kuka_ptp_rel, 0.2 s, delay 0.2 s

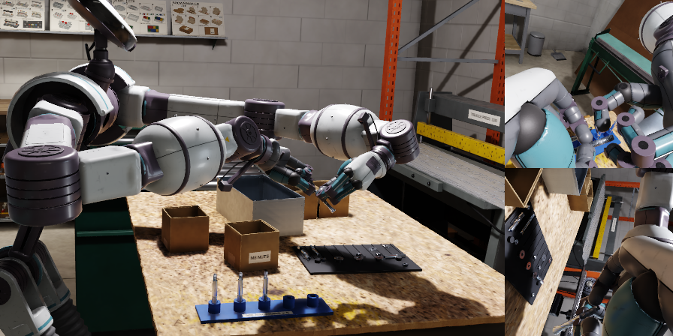R joints 93 81 -70 134 64 -29 -40, 644 -242 247, 86 -3 -51, 5 100 4, 7, tips 24 39 133, 27 77 135, 9 55 93. L joints 107 -2 -86 46 145 -94 -26, 651 -245 226, -78 9 -62, 11 99 0, 0, tips 24 -46 133, 27 -67 135, 9 -55 79. Torso joints 499. Base. Camera 482 -1726 615, 1 98 -21, 100 0 4

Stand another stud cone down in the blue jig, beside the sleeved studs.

R: PTP_REL {A1 -0.05, A2 -0.02, A3 0.02, A4 0.10, A5 -0.22, A6 -0.05, A7 0.23}
R: GRIP(0.0)
R: SET_thumb({thumb_x 0.0, thumb_y 3.5, thumb_z 0.0})
R: SET_index({index_x 0.0, index_y -2.0, index_z 0.0})
